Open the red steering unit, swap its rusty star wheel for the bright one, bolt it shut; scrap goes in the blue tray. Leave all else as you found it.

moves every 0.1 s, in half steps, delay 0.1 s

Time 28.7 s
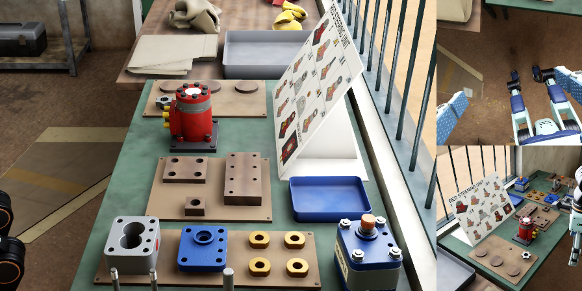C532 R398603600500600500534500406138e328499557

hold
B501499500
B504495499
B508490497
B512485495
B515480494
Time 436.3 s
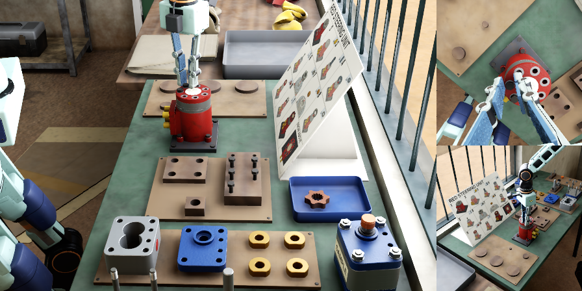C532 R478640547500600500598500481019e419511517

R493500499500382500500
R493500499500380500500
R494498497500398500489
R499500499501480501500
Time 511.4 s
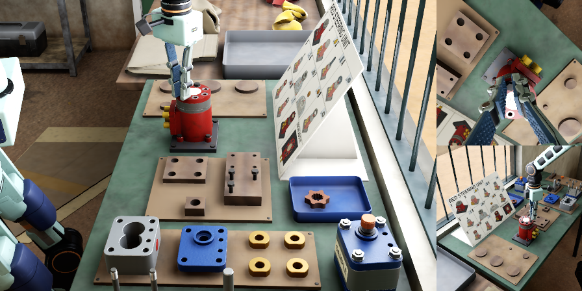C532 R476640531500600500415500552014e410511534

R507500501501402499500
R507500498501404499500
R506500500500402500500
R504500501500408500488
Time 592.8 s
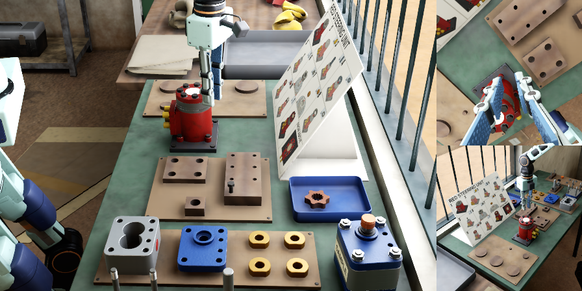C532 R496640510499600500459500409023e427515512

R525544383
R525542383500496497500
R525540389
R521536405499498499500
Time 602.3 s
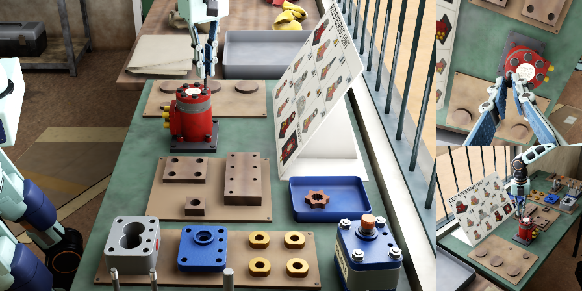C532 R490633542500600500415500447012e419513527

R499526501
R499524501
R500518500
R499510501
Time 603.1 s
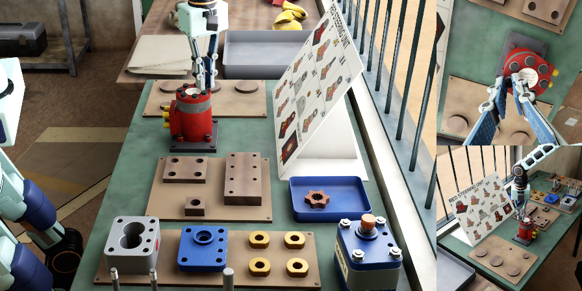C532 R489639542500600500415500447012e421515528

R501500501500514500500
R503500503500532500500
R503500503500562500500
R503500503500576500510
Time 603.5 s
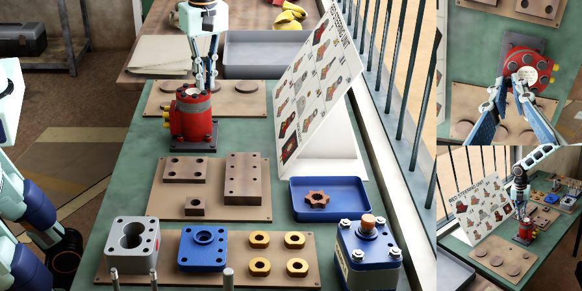C532 R489639542499600500402500478012e421516530

R503500503500516500507
R501500501500440497500
R499500499501404499500
R500498497500412500489
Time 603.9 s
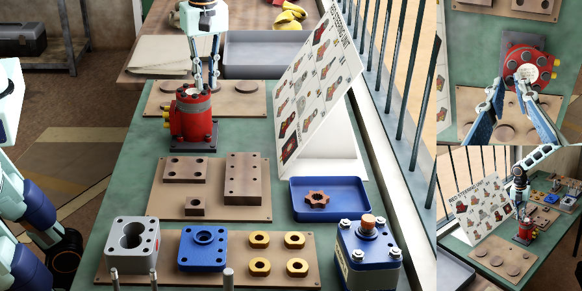C532 R489639543500600500414500449019e421515529

R501500499500482500500
R503500503500560500500
R503500503500596500500
R503500503500590500505
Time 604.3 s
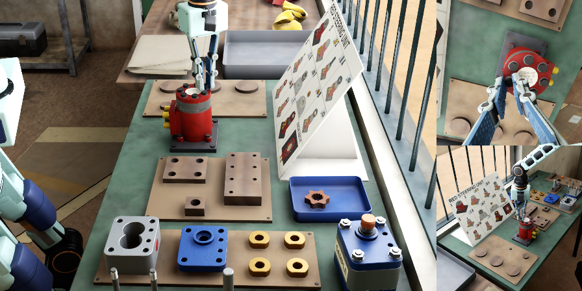C532 R489639542500600500403500477013e420516530

R503500503500520500500
R501500501501444499500
R499500499501406499500
R500498497499414499490
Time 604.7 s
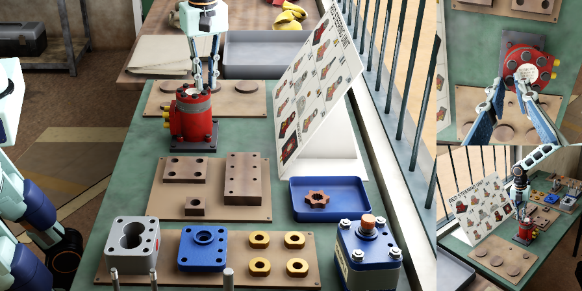C532 R489640542500600501414500449019e421515528

R501500499500482500500
R501500501500560500500
R501500501500596500500
R503500503500590500506
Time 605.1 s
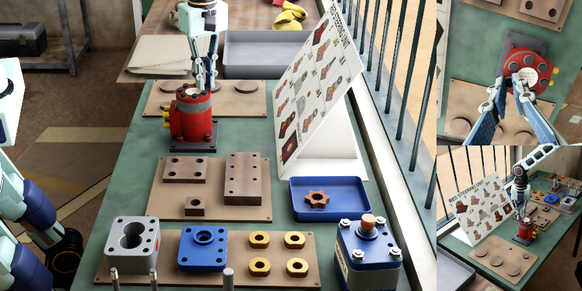C532 R489639542500600500403500477012e420515530

R503500503500520500500
R501500501500444500500
R500500500500408500500
R500498500501414499490
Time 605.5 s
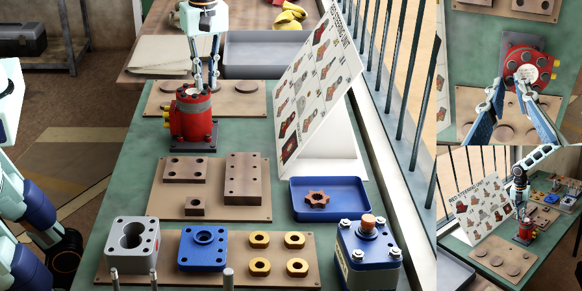C532 R490639543500600500419500442019e421515528

R500500500500484500500
R501500499500558500500
R503500503500596500500
R503500503500590500505
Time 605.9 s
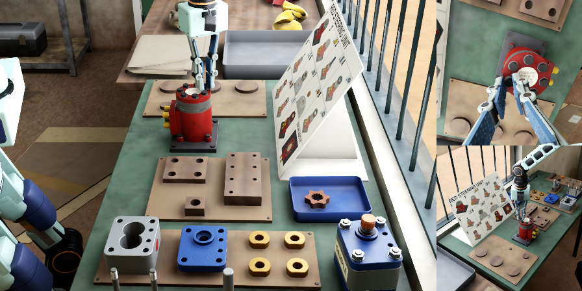C532 R489640542500600500405500468014e421516530

R503500503500522500500
R501498501500444497500
R499500499501406499500
R500500497500414500490
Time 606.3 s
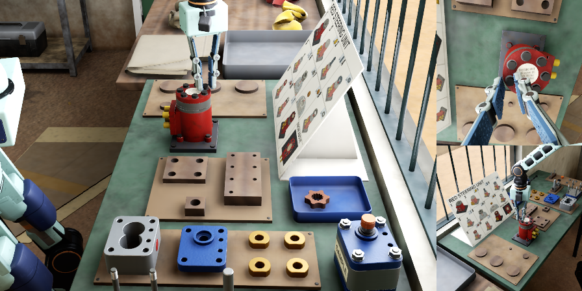C532 R489639542500600500419500441019e421515528

R501500499500484500500
R501500501500560500500
R503500503500596500500
R503500503500588500507
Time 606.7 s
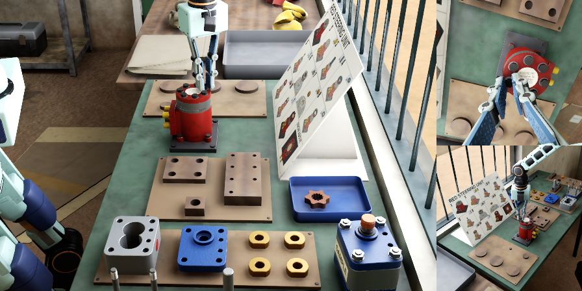C532 R489640542500600500403500477012e421516530

R503500503500520500500
R501500501500444500500
R500498500500408500500
R500498500501412499489
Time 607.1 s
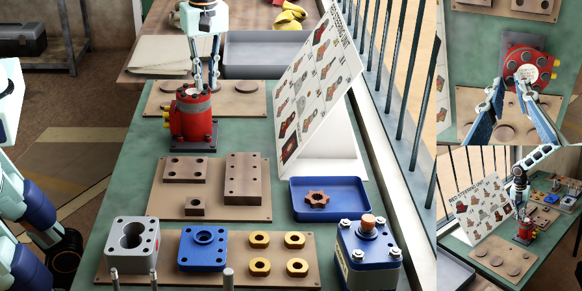C532 R490639542500600500415500448020e421515528

R500500500500484500500
R500500500500560500500
R503500503500596500500
R503500503500590500505
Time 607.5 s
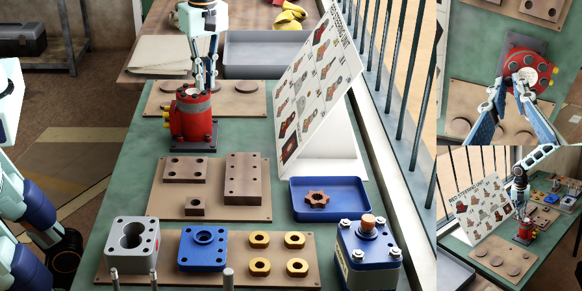C532 R489640542500600500403500477014e421516530

R503500503500520500500
R503500503500442497500
R500500500501406499500
R500498497500414500489
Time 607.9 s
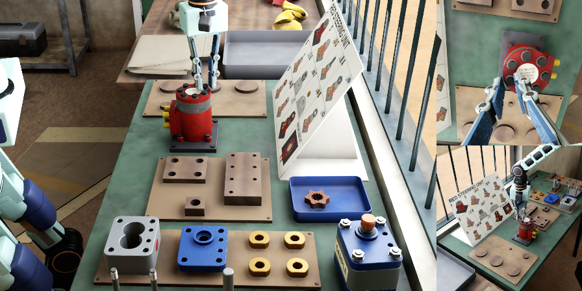C532 R489640543500600500415500448019e421515528

R501500499500484500500
R499500501500560500500
R503500503500596500500
R503500503500590500506
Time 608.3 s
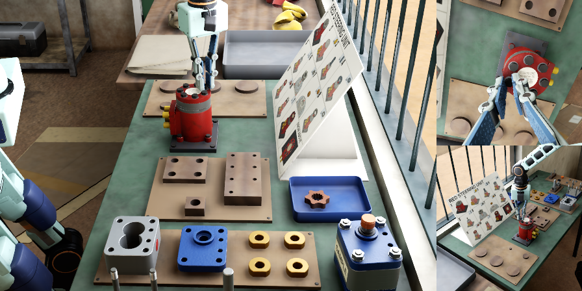C532 R489639542500600500405500468012e421515530

R503500503500520500500
R503500503500444500500
R500500500500408500500
R499498499501414499490
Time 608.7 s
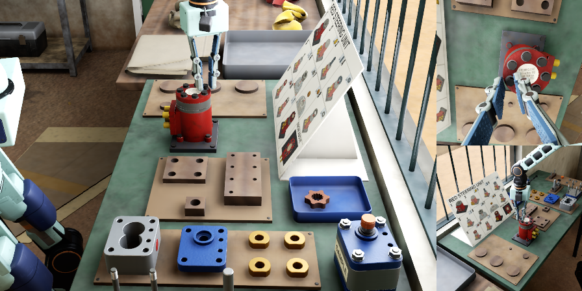C532 R490640543500600500414500448019e421515528

R500500500501484499500
R500500500500560500500
R503500503500594500500
R503500503500590500505
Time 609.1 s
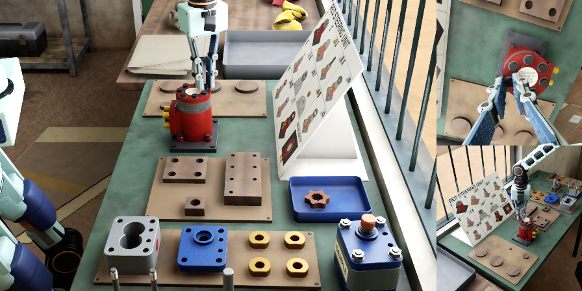C532 R489639542500600500403500477014e420515530

R503500503500522500500
R501500501500442500500
R500500500500406500500
R500500497500412500489
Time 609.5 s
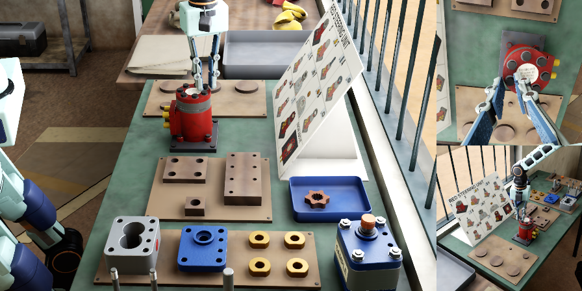C532 R490639542500600500419500441019e421515528

R500500500500486500500
R500500500500560500500
R503500503500594500500
R503500503500588500506e488506533
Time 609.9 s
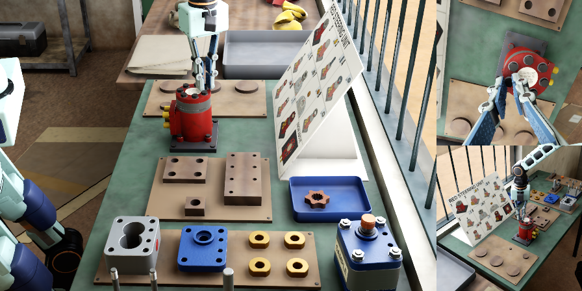C532 R489640542499600500403499476012e421516530

R503500503500520497500
R501500501500446497500
R499500499500418500500
R500498500500428500500
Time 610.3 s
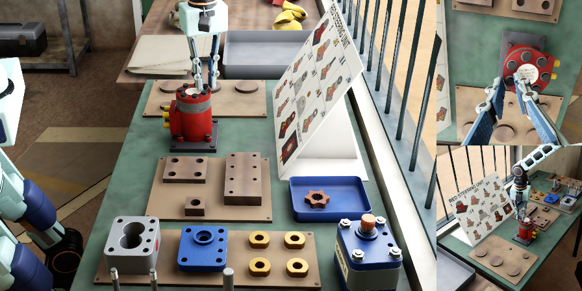C532 R490640542500600500416500446019e421515529

R501498501500456500500
R500500500
R500500500500498500500
hold
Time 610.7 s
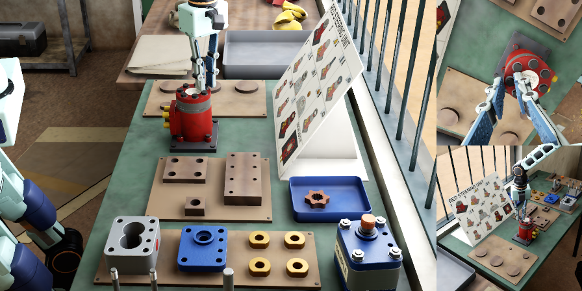C532 R490639542500600500424500435019e421515528

R500500500500506500490
R500500500500532500500
R501500501500560500500
R503500503500582500500
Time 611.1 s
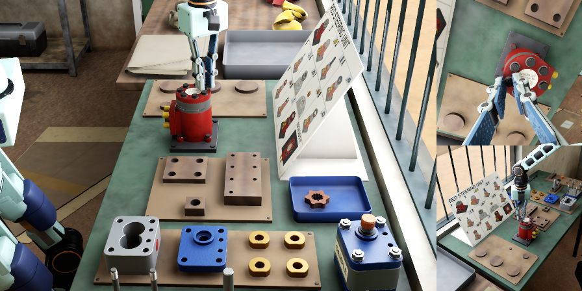C532 R489639542500600500408500461014e420515530

R503500503500584500505
R503500503500518500500
R501500501500442500500
R500500500501406499500
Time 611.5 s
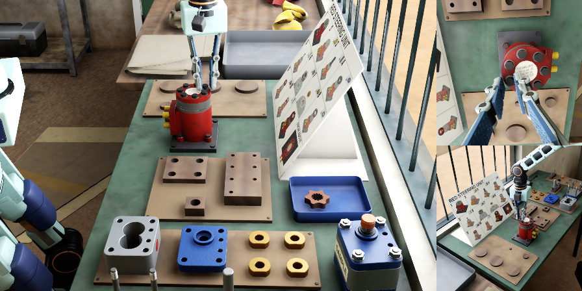C532 R490640542500600500406500465019e420516531

R500500500501414499489
R500500500500482500500
R500500500500558500500
R503500503500596500500
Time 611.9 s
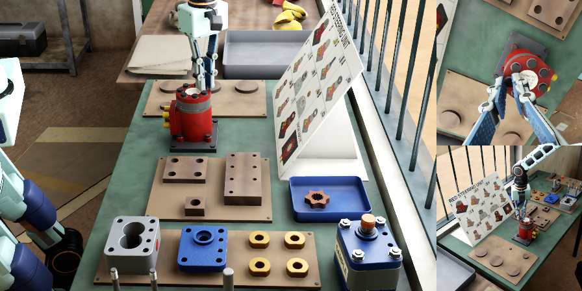C532 R489640542500600500413500452012e421515529

R503500503500590500507
R503500503500520500500
R501500501500442500500
R500500500500406500500
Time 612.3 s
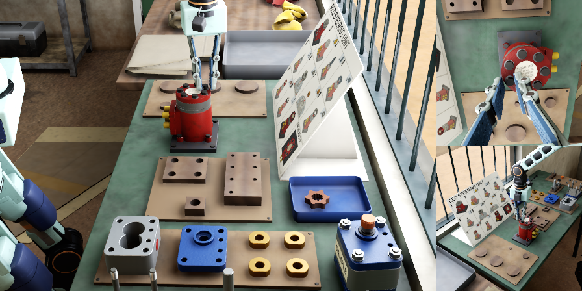C532 R489640542500600500410499456020e421516531

R500498500501414499489
R500498500501484499500
R500500500500560500500
R503498503500596500500
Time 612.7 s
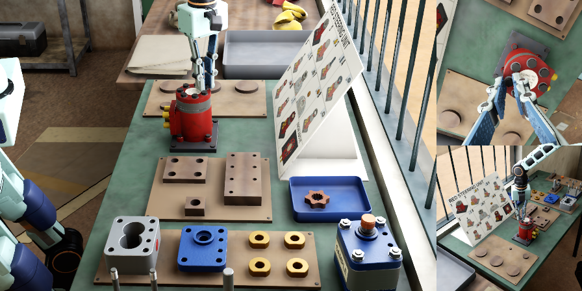C532 R489640542500600500413500451014e421515529

R503498503500590500505
R503498503500520500500
R503498500499442499500
R499498499500406500500
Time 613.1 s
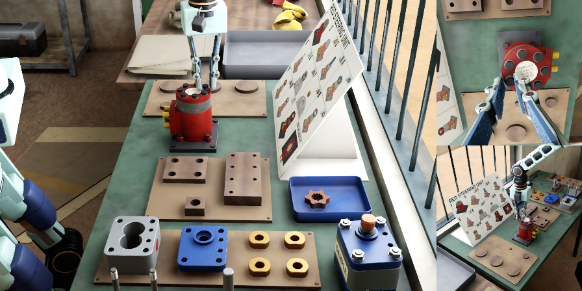C532 R490640542500600500406500465019e420516531

R500498500501412499490
R500500500500482500500
R500502500500560500500
R503502503500596500500
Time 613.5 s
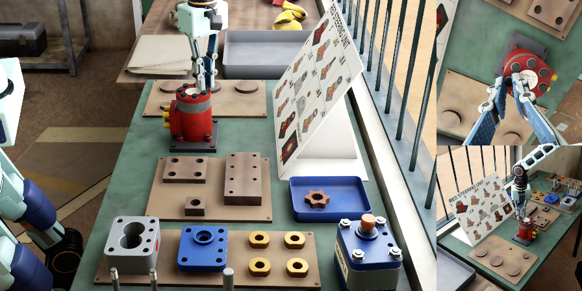C532 R489639542500600500408500460012e421515529

R503500503500588500506
R503500503500518500500
R503500503501444499500
R499500499500406500500
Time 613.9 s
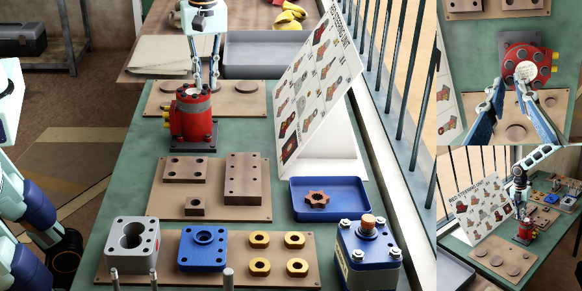C532 R490639543500600500406500465019e420516530

R500500497500412500490
R500500500500482500500
R501500501500560500500
R503500503500596500500
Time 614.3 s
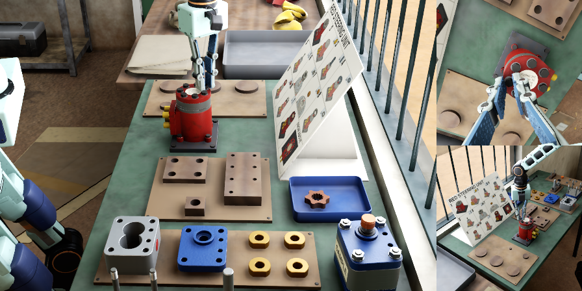C532 R489639542500600500409500459014e421515529

R503500503500590500505
R503500503500522500500
R501500501500444500500
R500500500501406499500
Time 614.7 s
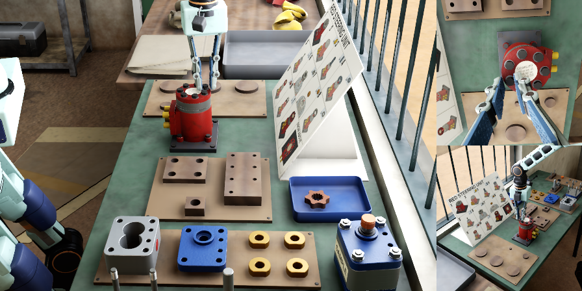C532 R490640542500600500406500465019e421516530

R500500500501414499489
R500500500500484500500
R500500500500560500500
R503500503500596500500
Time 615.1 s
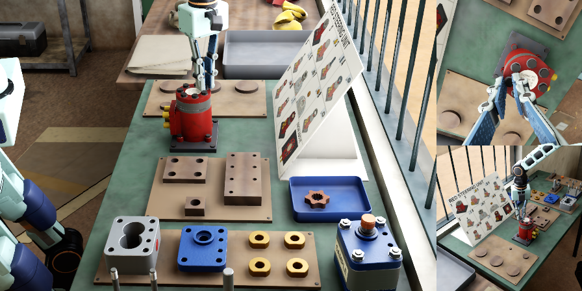C532 R489640542500600500408500460012e421515529

R503500503500592500506
R503498503499518499500
R503498503500442497500
R500500500501406499500
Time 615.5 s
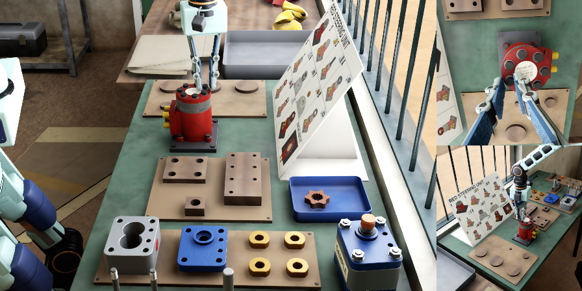C532 R490639543500600500410500457019e420516530

R500500497500414500490
R500500500500484500500
R500500503500560500500
R503500503500596500500
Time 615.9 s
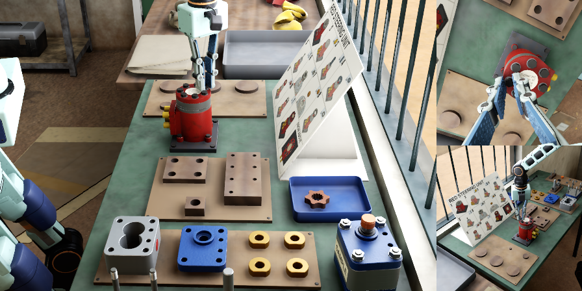C532 R489640542500600500413500451014e421515529

R503500503500590500505
R503500503500518500500
R501500501500442500500
R500500500501408499500
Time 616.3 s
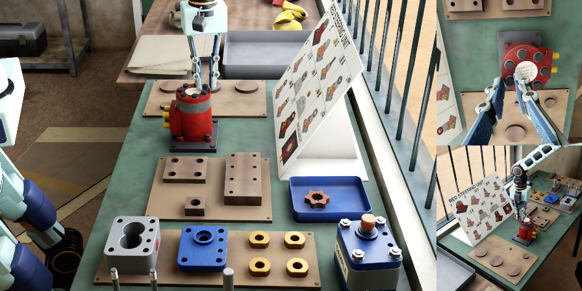C532 R490640543500600500406500465019e421516530

R500498500501414499489
R501500499500484500500
R500500500499560501500
R503500503500596500500
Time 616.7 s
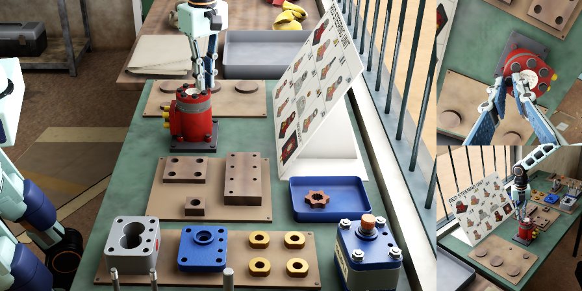C532 R489639542500600500408499460012e421515529

R503500503500590500506
R503500503500520500500
R503500503501444499500
R499500499501408499500
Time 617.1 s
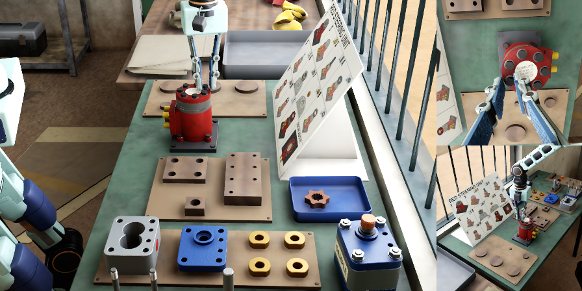C532 R490640543500600500406500465019e421516530

R500498497501414499490
R500500500500482500500
R500502500499558501500
R502500504500596500500
